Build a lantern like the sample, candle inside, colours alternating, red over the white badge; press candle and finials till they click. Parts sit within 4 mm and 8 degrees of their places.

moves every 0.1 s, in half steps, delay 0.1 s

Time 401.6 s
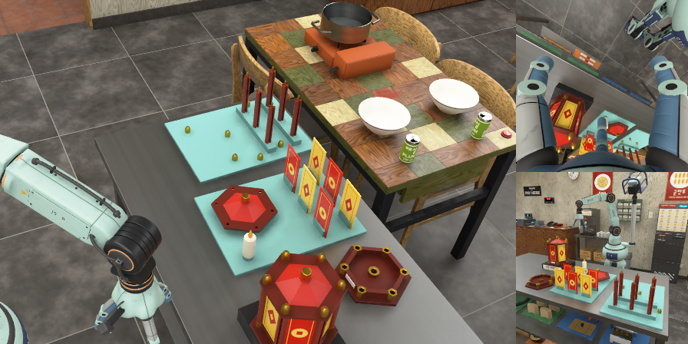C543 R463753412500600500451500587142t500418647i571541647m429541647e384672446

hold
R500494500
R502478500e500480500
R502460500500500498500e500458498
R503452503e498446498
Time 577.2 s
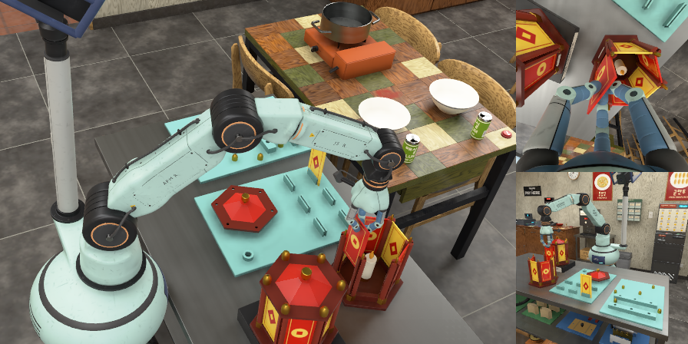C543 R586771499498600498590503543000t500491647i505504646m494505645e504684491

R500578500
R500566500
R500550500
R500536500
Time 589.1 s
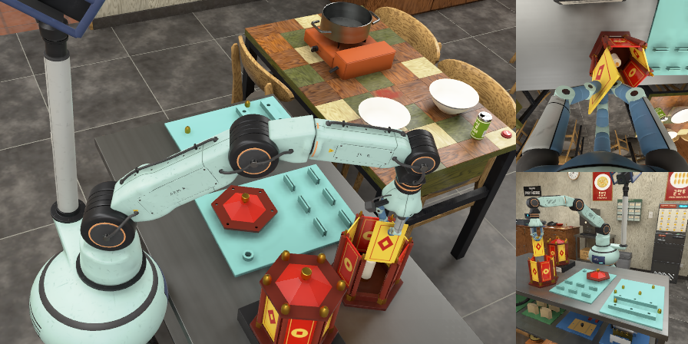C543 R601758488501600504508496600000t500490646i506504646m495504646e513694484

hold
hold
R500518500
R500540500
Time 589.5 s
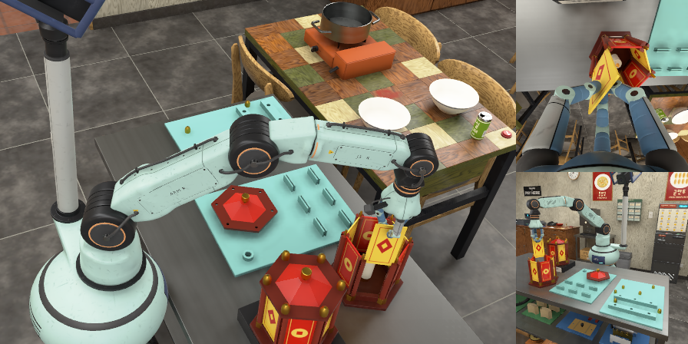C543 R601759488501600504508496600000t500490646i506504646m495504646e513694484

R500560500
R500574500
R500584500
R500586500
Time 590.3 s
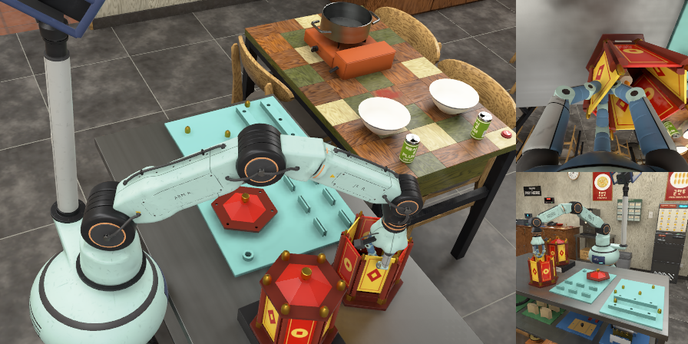C543 R601791488500600504508496600000t500490646i506504646m495504646e517700484

R500518500
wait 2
R500502500t500508496i491494494m510494494
R500500500t500501500i499500500m501500500
Rt500498500i502501500m498501500
R500500500t500496500i503502500m497502500
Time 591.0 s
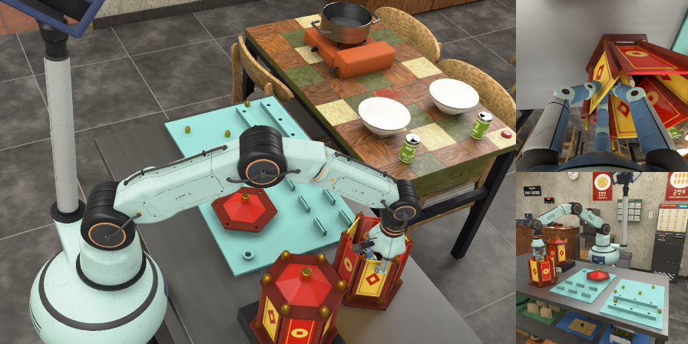C543 R601794488501600504508496600001t500490646i506505646m494505647e518701484

Rt500493499i506503499m493503499
Rt500493500i506502500
Rt500498500
R500496500t500496501i507503501m493503501
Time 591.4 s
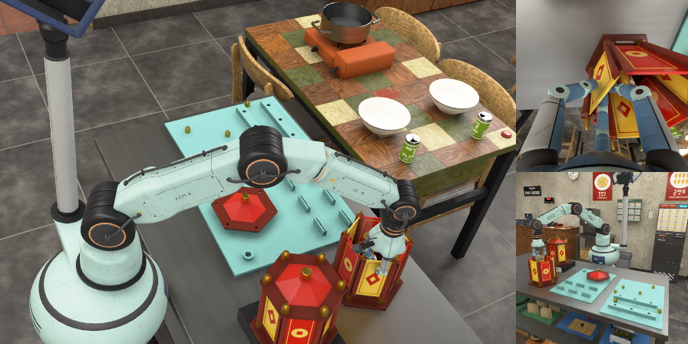C543 R601794488501600504508496600013t500483646i511508646m489508646e518702484

R500480500t500486500i515508500m485508500
R500458500t500486500m486507500
R498430500
R495410503
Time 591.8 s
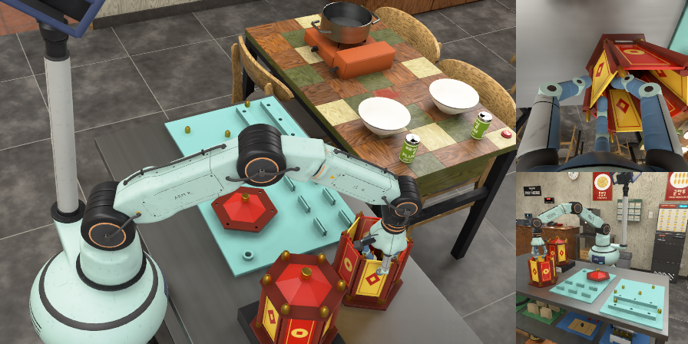C543 R601789488501600504508496600039t500471647i523513646m477514646e517700484

R483416513500498500500
R469436527500496500500
R447466547498494502500
R430492563498490502500
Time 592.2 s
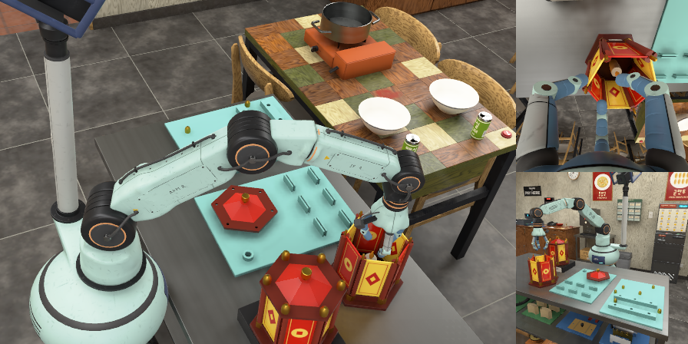C543 R596771493501600504506496600047t500468646i527516646m472516646e508688487

R420508571500486500500
R418514571500486500500
R418518571500486502500
R420522571500484502500
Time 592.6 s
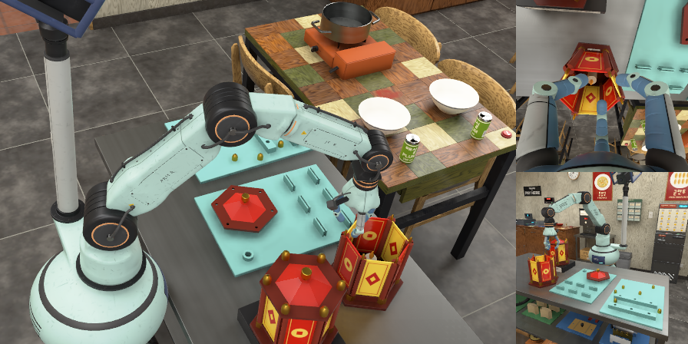C543 R580772506501600503497497600047t500468646i528516646m472516646e498679492

R423530570500482502500
R423536568500482502500
R423540568500484500500
R423542566500484500500
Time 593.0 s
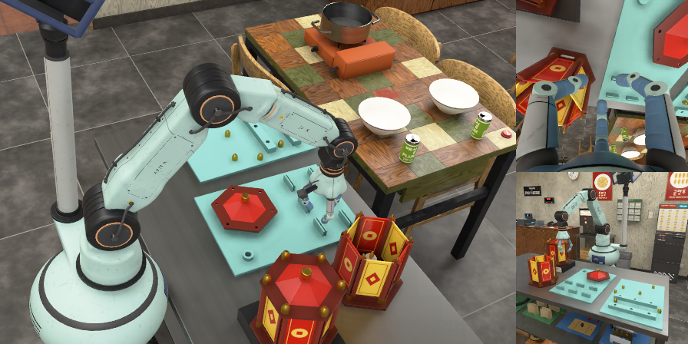C543 R563779522500600502484498599047t500468646i528516646m472516646e490673498

R423542566500482500500
R425542568500482500500
R425540566500484502500
R423542568500486502500
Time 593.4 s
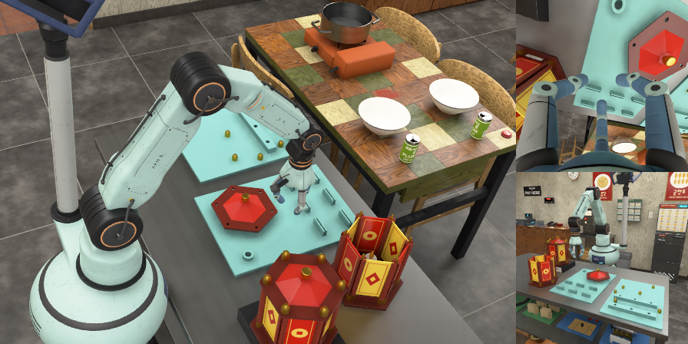C543 R546788536501600502471499596047t500468646i528516646m472516646e484671504

R425542566500486500500
R423544568500486500500
R428544562500490500500
R435544557502492500500
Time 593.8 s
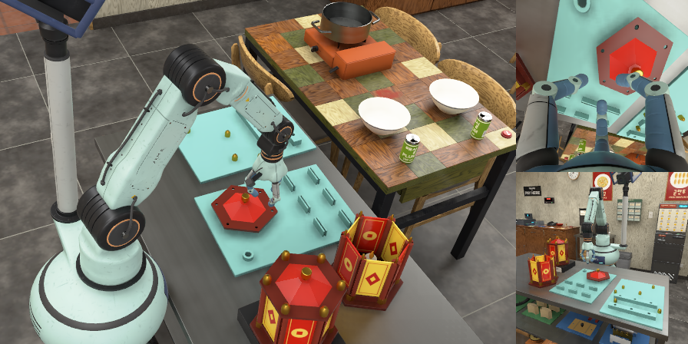C543 R528798551501600501461500592047t500468646i528516646m472516646e481672513

R452542542502494500500
R471536523
R488520510
R497506504
